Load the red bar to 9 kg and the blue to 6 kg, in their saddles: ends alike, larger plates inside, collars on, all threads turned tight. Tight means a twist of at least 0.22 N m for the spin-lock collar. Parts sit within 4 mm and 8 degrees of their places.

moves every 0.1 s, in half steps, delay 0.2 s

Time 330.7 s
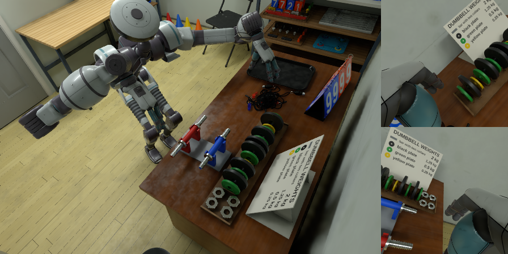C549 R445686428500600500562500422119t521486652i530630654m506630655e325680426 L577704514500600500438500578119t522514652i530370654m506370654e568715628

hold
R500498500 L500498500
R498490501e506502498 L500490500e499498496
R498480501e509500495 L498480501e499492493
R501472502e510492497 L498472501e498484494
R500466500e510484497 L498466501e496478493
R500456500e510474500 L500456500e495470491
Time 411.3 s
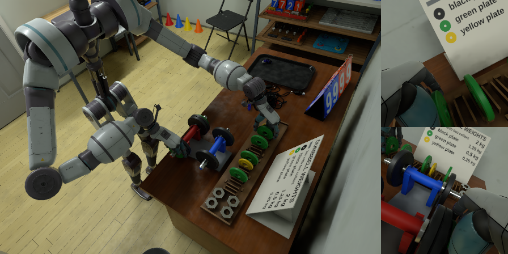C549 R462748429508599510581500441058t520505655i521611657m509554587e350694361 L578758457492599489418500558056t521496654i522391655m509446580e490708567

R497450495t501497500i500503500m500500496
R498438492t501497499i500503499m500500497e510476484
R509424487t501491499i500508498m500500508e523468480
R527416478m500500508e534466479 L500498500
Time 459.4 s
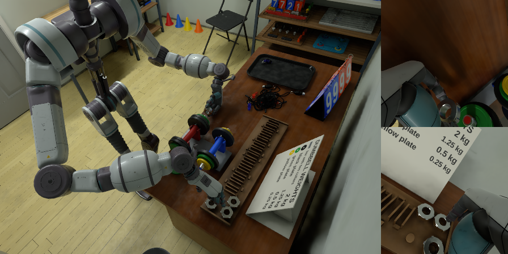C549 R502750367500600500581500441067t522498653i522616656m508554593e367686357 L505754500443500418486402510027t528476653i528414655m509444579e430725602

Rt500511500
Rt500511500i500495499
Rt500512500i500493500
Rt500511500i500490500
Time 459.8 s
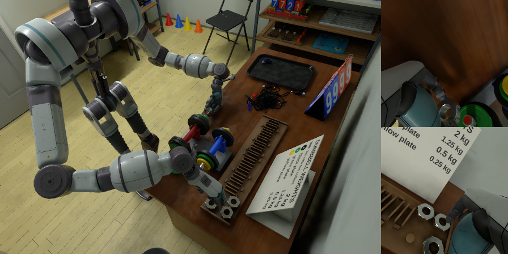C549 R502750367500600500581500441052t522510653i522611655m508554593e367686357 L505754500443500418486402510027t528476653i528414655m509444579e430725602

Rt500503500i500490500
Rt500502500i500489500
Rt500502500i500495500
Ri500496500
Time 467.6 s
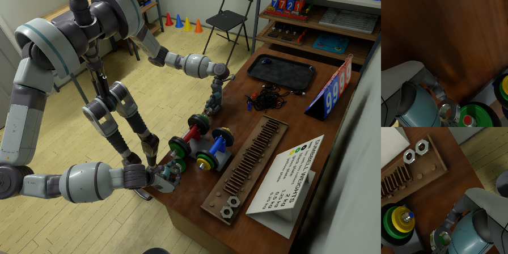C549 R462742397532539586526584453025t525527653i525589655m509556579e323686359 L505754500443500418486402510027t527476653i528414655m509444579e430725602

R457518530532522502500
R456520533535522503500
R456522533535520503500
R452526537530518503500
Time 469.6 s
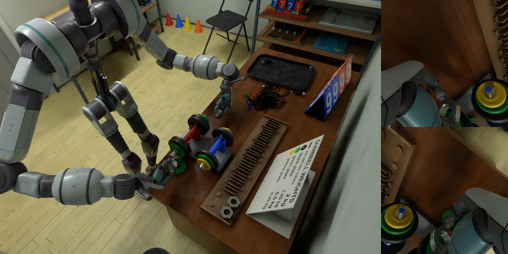C549 R459744404557500582514598490025t525527653i525589655m509556579e309691367 L519747488442500418486402510027t527476653i528414655m509444579e444726594

R561530465 L549530456
R539530479t503539488 L531530472
R522522489 L515522486
R507510496 L504510496
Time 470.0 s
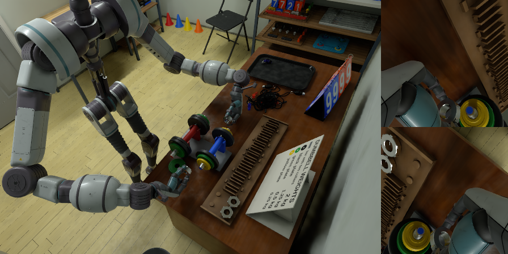C549 R474749396556500583514599490025t525527653i525589655m509556579e325698368 L532752477443499418486402511027t527476653i528414655m509444579e456726581

L502502499
R498500501
hold
hold
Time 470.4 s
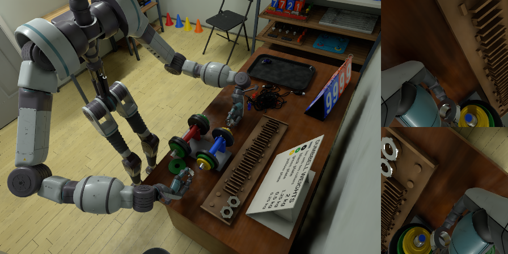C549 R476751395557501582514598490025t524527653i525589655m509556579e328700369 L533754476443500418486402510027t527476653i528414655m509444579e458726579

hold
R511498495 L506494490502502499500
R524498490500498500500 L512488479504504498500
R542496490498494501500 L509484460503504496500
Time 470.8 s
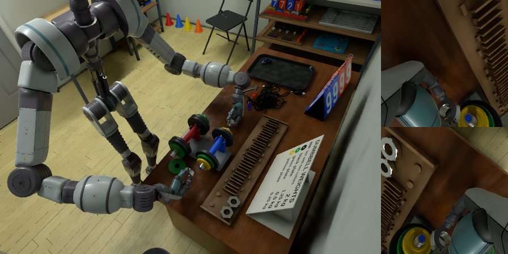C549 R476751395557501582514598490025t524527653i525589655m509556579e328700369 L533754475443500418486402510027t527476653i528414655m509444579e458726579

R552498497498492501500 L498488452505504497500
R545498509498494501500 L490492458504504498500
R529498519 L486496471
R514500520 L486500480
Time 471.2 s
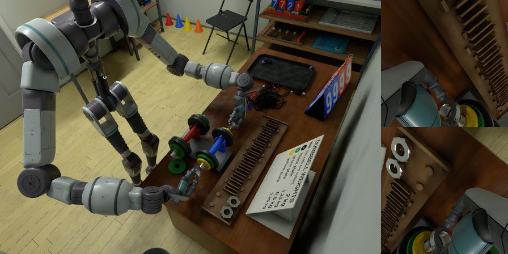C549 R485751394553501585514598490025t524527653i525589655m509556579e337702369 L534751467441503420484402508027t527476653i528414655m509444579e462725574

R509498518 L488498486499500498500
R504498509502502504500 L494498492496500493500
R504500503507502510500 L497500495492500488500
R501500502511500517500 L498500496487500482500
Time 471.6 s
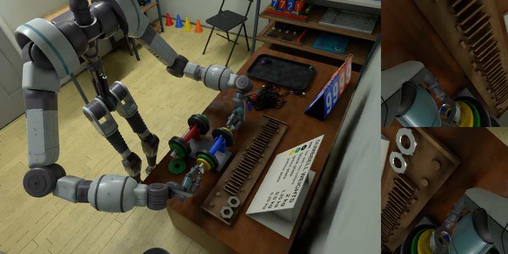C549 R488751398553502585514598489025t524527653i525590655m509556579e341704369 L532751464440504420483402508026t527476653i528414655m509444579e462726572

R501498502516500523500 L498500496482500473500
R503498501519500529500 L498502496480500469500
R503498501520500532500 L496502497481500471500
R503498501519500529500 L498502496482498478500
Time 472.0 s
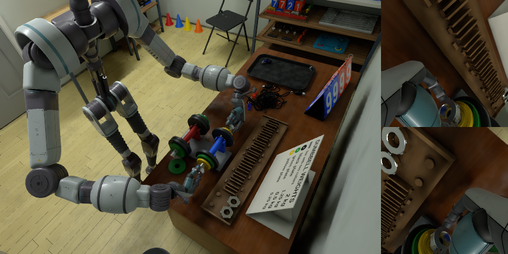C549 R488751398553501584501600498025t523527653i525590655m509556579e344703369 L532752464440505420469407518027t527476653i528414655m509444579e458727573

R503498501517500525500 L498502496483498479500
R501498502517500525500 L498502496482498478500
R500498500519500529500 L498502496480498474500
R502498499520502532500 L499502498479498470500e459518485
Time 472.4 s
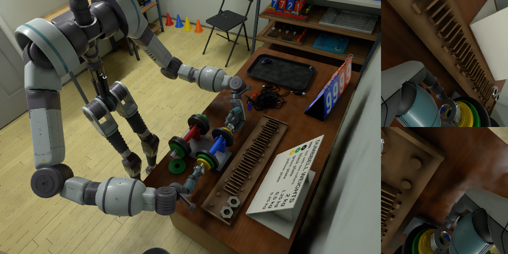C549 R488751398554501584481598511025t523527653i525590655m509556579e351702367 L532752463441504419454416529027t527476653i528414655m509444579e452730574

R502498499521502534500 L499502498476498469500
R501498497521500534500e540490496 L499502498475498468500
R501498497523500533500 L500504500475498468500
R501498497523502533500t506538487 L500504500473500469500
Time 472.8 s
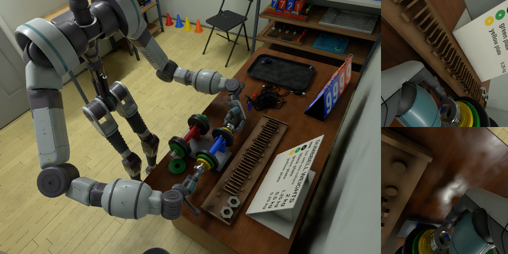C549 R488751398555501584457586527025t523527653i525590655m509556579e359700367 L532752463443504418436436541027t527476653i528414655m509444579e443734571

R501498497520502532500 L502502499474500470500
R500498496518502527500 L502502499478498473500
R500498496515500522500 L501502502483498479500
R498498492509500513500 L503502505489500487500
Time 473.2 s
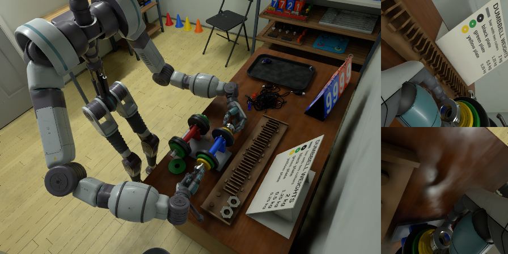C549 R488750398555501583442572538025t524528653i525590655m509556579e365700367 L533752463444502417425456550027t528476653i528414655m509444579e438736567

R496498488504500507500 L505502506
L506502508497500499500
hold
hold
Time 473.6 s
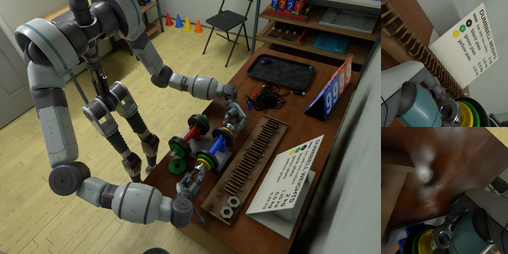C549 R488750398555501583436564542025t524528653i525590655m509556579e369700368 L533752463444501417422466552027t529476653i528414655m509444579e436737564

R496502493t503529492i502470491 L505500506t500469492i500534488
R497504495498502496500t501510498i500489498 L504496504t500489499i499511498
R497504495489502483500t500499500i501500500 L504496504t500501500i501500500
R497502495477500467500i501501500 L503496505i503499500
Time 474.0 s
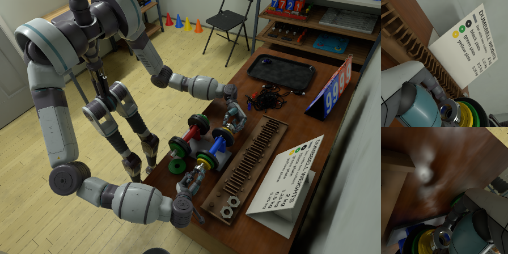C549 R488751398555501583437565541026t524527653i523590655m509556579e369700368 L533752463445501417421466552028t529477654i524414655m509444579e436737564

R498502496462500445500i501501500 L503492501
R499500498452500430500t500501500i500501500e413502492 L502492499502500504500t500500499i501500500
R497500499449500423500t500498500i500502500 L499494498511500517500t500503500i501498500
R497498499449500423500t499494500i499506500m500499504 L499496498523500533500t498505500i500493500m500501504
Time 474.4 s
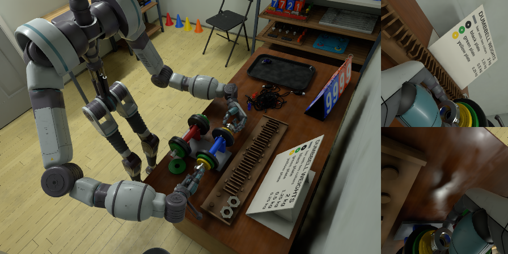C549 R488751397555501583458587527029t524524653i524593655m509556579e361701367 L533751463445501417422466552031t529479654i527411655m509444579e436737564

R497498499457502434500t498490499i498509499m500500507 L500498500537500553500t495507500i498489499m500502508
R497500499467502452500t497491499i498507499m500500507 L500500500546500566500t494505500i495491499m500502509
R498500501481502471500t497496500i498502500m500500508 L503500501550500574500t495501500i495496499m500501509
Rt499501500i499498500m500500507 L502502499552500575500e582466508
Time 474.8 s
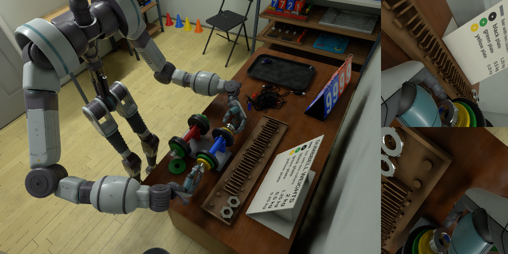C549 R488751397555501583509599493043t523515653i523601654m509555585e342703369 L533750463444501417440430539041t525485653i525401655m509446586e444733572

Rm500499506 L503502501545500565500t499498500m499499504
Rt500502500 L502500499536500549500
L500500500521502530500
L500498500m500500501
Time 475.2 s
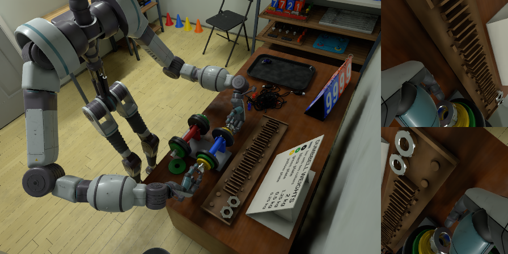C549 R488751397556501583514598490041t522516653i522600654m509554592e340704370 L533751463445500416476404515040t522484653i522400654m508446592e456729573

Lt499500500
hold
L500498500
L498490501
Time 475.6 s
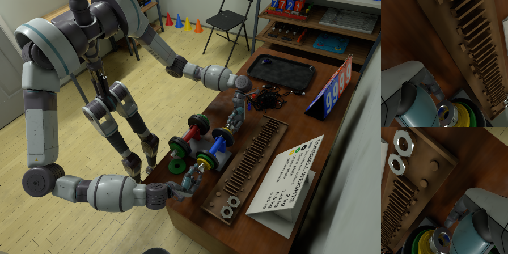C549 R488751397556501583514599490040t522516653i522600654m509554593e340704370 L533751463444501417485402509040t522484653i522400654m508446593e460727572

L500482500
L513474489
L526468480
L528458480i500502500
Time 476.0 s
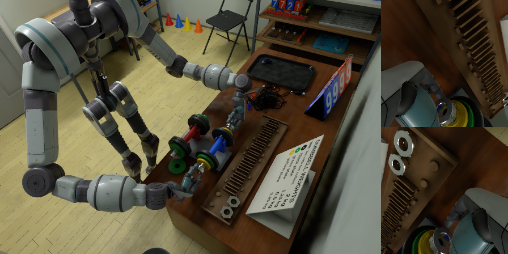C549 R488751397556501583514599490040t522516653i522600654m509554593e340704370 L533748463444501417485402509040t521484653i522400654m508446593e461726572

L515450486i500504500
L497446499i500505500
L478448511i500505500
R498490501 L464462522i500505500
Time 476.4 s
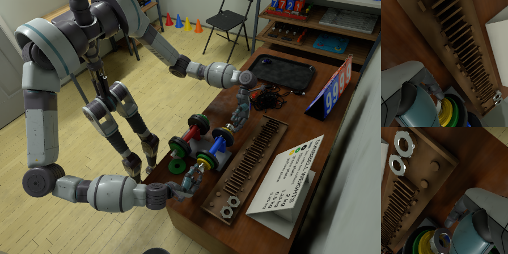C549 R488751397556501583514599490040t522516653i522600654m509554593e340704370 L538740459444501417485402509041t521484653i521398654m508446593e466724569

R496482504 L453480527
R482480513 L450504529
R466482526 L453526527i498496500
R462470528i500495500 L465544519i498493500
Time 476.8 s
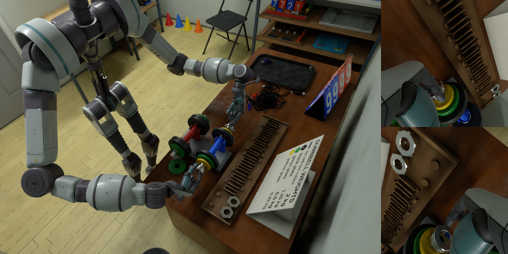C549 R487749398556501583514599490041t522516653i521602654m509554593e339703370 L531732464445502417484402509037t521484653i523407654m508446593e463725575

R470456521i500493500 L480556510i498489501
R491446509i501491500e484474481 L501560493i498487501
R510446497i502491500 L522558480i498486501
R529450481i502492500 L539540470i499491500
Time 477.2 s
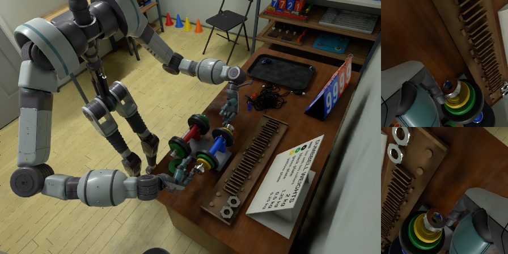C549 R480742403556501583513599490042t521516653i520604654m509554593e332700368 L524741468444501417484402509037t521484653i521407655m508446593e455727580

R544462472 L546524466
R548486472 L545502464i500501500
R548504472i500502500 L539482470i501503500
R539526476i500504501 L528460480i501504499
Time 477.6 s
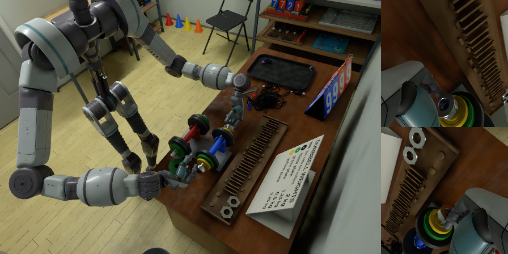C549 R486733400556501583513599490037t521516653i522594654m509554593e334697365 L532748462444500417485402509043t521484653i520394655m508446593e459727574

R530542483i500505501 L514450488i501505499
R513554494i499506501 L496448500i501505500
R497556504i499507500 L480450510
R478550518i498507500 L463462520i500506500
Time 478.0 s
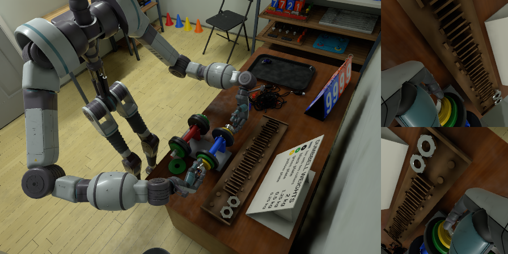C549 R493740395555500583514598490037t521516653i523595655m509554593e344701367 L536738458444501417485402509042t521484653i522397654m508446593e466724569

R464536527 L452476528
R453516532 L447502533e458514532
R454494534 L452526528i497496500
R462474528i499498499 L467546519i497493501
